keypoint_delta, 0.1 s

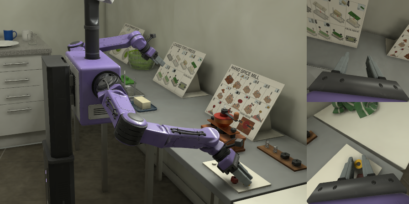R 373 756 1361, 72 65 -23, -31 0 -95, 26. L 54 546 2308, 65 67 36, 48 0 -87, 52. Base. Camera 784, 1 32 95, 100 -3 0

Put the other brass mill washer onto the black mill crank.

R497469506493501478509501526 L500500500 B500500500
